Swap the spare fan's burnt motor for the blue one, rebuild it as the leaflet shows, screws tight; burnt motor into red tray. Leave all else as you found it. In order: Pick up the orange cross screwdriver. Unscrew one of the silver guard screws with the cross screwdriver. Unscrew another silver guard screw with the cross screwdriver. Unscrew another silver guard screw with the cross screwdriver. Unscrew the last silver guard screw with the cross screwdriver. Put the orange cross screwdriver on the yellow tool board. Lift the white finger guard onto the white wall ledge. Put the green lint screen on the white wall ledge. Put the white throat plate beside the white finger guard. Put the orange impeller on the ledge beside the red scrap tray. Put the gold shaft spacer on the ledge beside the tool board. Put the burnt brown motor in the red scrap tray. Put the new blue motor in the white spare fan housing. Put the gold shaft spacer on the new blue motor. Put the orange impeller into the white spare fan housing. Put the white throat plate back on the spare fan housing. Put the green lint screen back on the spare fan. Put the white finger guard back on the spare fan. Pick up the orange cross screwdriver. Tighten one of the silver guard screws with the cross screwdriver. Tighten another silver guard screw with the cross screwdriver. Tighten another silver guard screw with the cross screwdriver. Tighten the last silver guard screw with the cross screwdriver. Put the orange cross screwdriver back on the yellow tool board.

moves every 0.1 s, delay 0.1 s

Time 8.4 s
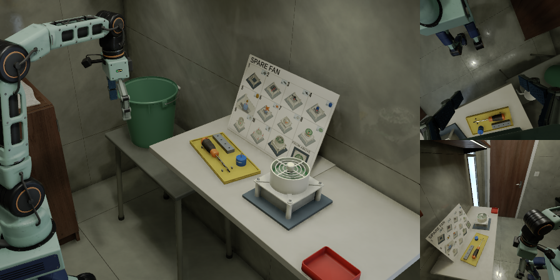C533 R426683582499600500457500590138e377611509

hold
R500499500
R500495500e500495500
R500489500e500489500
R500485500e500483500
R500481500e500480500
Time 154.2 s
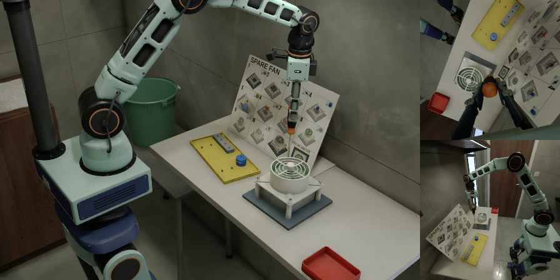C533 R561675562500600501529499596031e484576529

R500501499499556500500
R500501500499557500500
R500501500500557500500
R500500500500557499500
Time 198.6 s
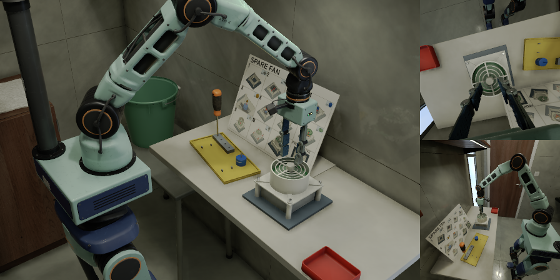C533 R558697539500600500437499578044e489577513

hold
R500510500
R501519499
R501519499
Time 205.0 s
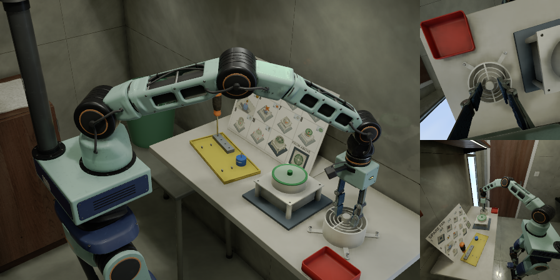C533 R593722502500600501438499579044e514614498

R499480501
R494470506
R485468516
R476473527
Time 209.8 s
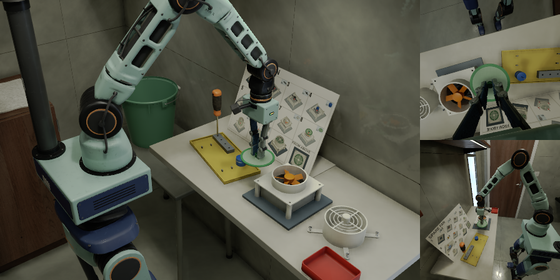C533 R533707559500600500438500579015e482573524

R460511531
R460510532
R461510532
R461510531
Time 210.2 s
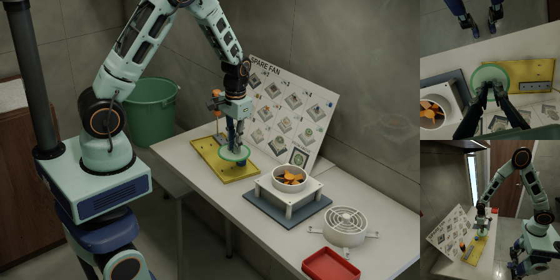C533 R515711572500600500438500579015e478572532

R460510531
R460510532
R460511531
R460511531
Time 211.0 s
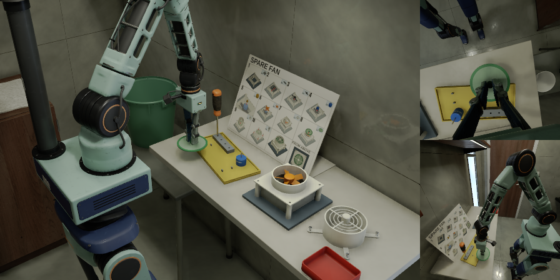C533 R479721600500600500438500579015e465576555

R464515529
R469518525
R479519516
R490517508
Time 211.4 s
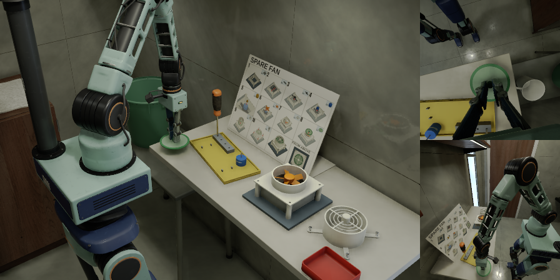C533 R463728612500600499438500579015e458582567

R496513503
R499509501
hold
R501501500
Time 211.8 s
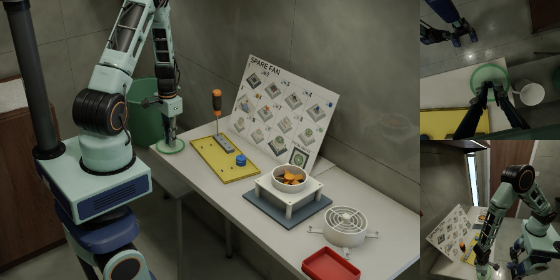C533 R460734614499600500438500579015e457586572

hold
hold
hold
hold
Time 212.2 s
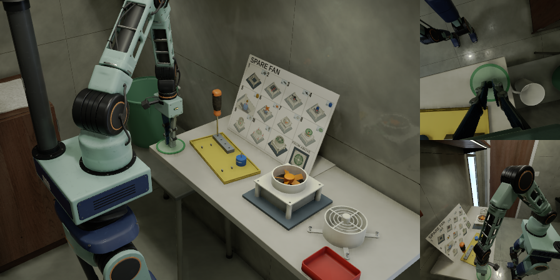C533 R461734614499600500438500579015e457586572

R500500500500500500540
R500500500500500500540
R500500500500500500540
R500500500500500500540
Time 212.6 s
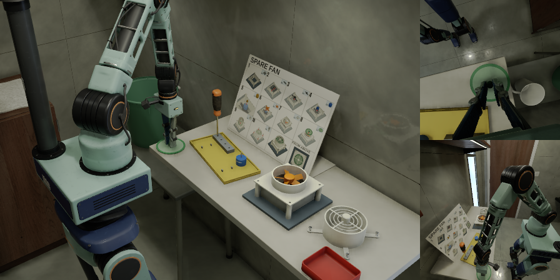C533 R461734614499600500438500579022e457586572

R500500500500500500540
R500500500500500500540
R500500500500500500540
R500500500500500500540
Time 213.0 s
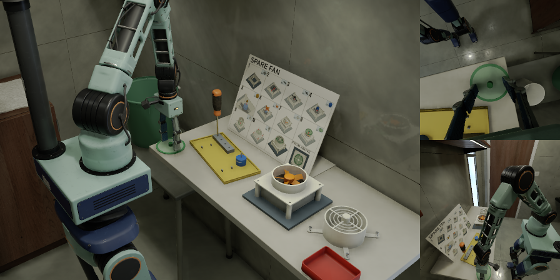C533 R461734614499600500438500579076e457586572

R500500500500500500540
hold
hold
hold
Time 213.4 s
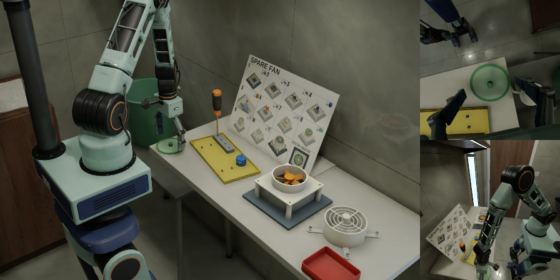C533 R461734614499600500438500579130e457586572

hold
hold
R500498499
R501488499
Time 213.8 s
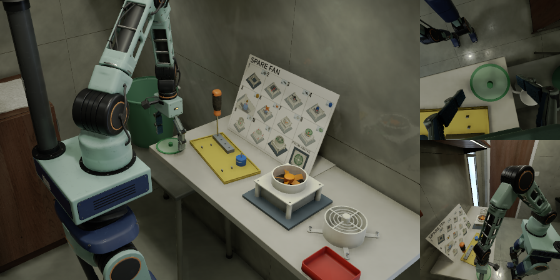C533 R461734614499600500438500579130e457586572

R504476496
R516472488
R528475478
R536482472e521486470
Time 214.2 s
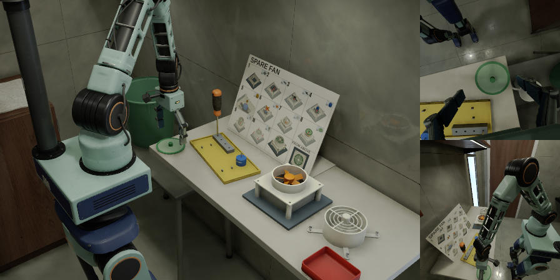C533 R464725612500600500438500579130e458580566

R539488468
R540492468
R541492468
R541493468
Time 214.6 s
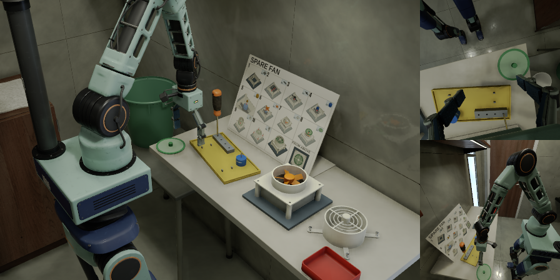C533 R481719599499600501438499579130e466575553

R541493468
R541493468
R540492468499499500500
R541492467
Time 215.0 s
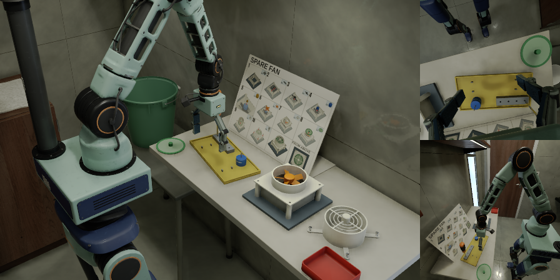C533 R499716585499600501438499579130e474573542

R541493468
R541493468
R540493468
R541493468
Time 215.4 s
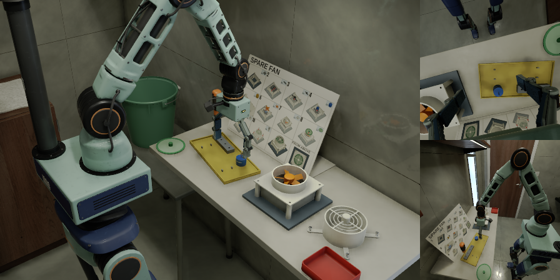C533 R517712571499600501437499578130e480573531

R541493467
R541492468500500499500
R540492468
R540494468e515509480
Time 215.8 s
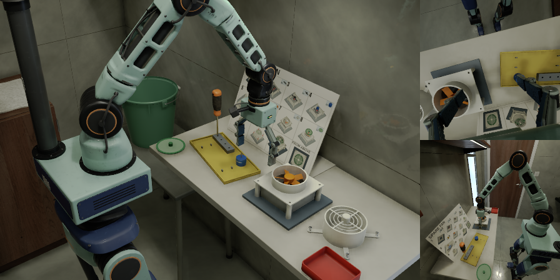C533 R535709557499600501437499578130e485575522

R540496468
R536500471
R530505476
R519509486
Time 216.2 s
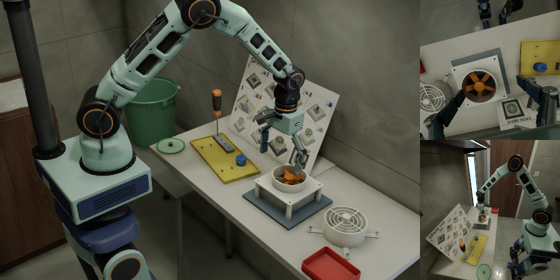C533 R553707543499600501437498578130e492580514

R509510493
R503506498
hold
hold
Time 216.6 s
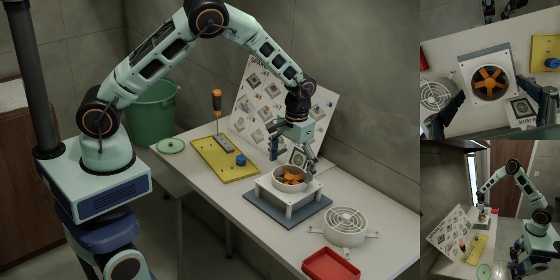C533 R558711539499600501437499578130e496584513

hold
hold
hold
hold
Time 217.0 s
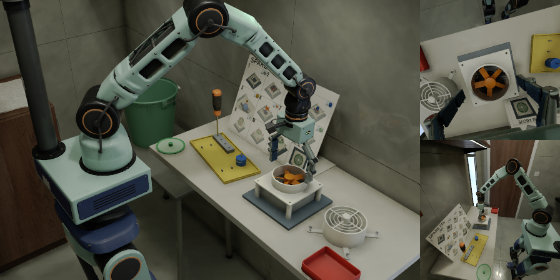C533 R558711539500600501437499578130e496584513

R500511501
R500520501
R500520500
R500513500
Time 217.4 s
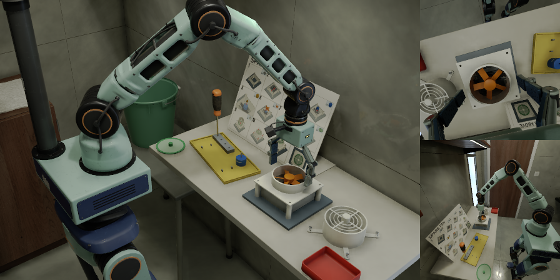C533 R558716539499600501437499578130e498586513

R499507500
hold
hold
hold
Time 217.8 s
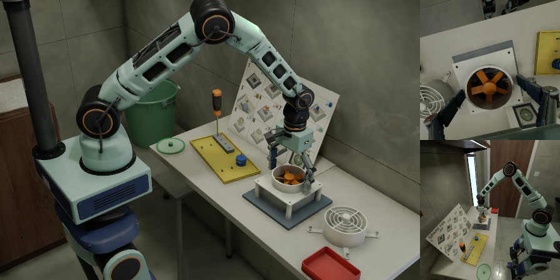C533 R558719539499600501437499578130e500588514

hold
hold
R501500500
hold
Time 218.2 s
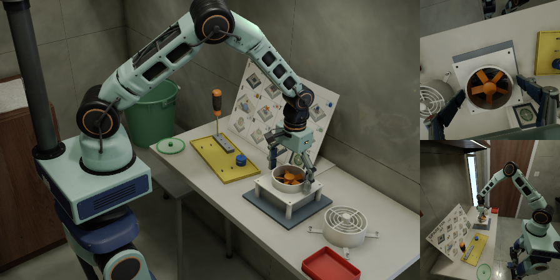C533 R558719539500600501437499578130e500588514

hold
hold
R500500500500500500460
R500500500500500500460
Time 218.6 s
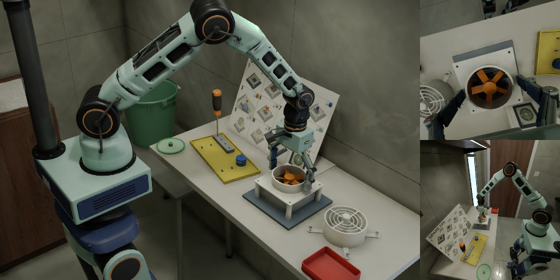C533 R558719539500600501437499578130e500588514

R500500500500500500460
R500500500500500500460
R500500500500500500460
R500500500500500500490
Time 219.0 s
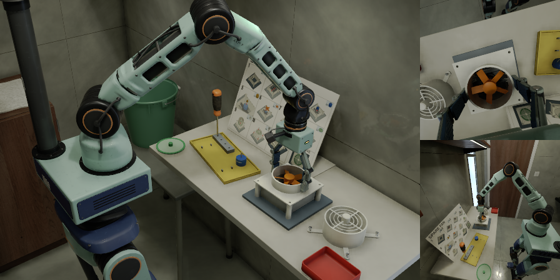C533 R558719539500600501437499578108e500588514

R500500500500500500490
R500500500500500500490
hold
hold
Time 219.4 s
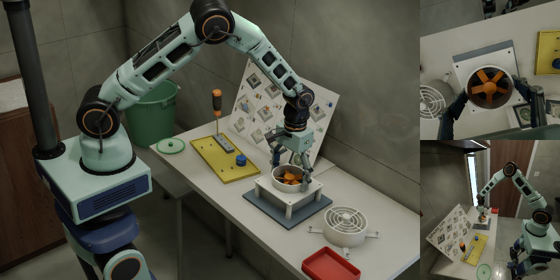C533 R558719539500600501437499578107e500588514

hold
hold
R500488500
R500476499
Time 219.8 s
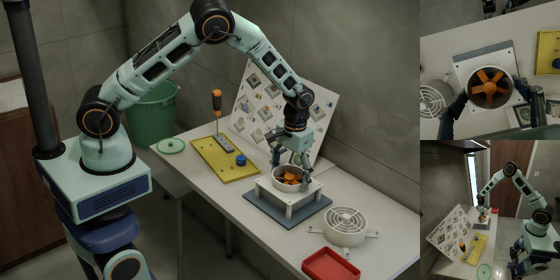C533 R558719539500600501437499578107e500588514

R502469497
R506470494
R515479486
R524491475
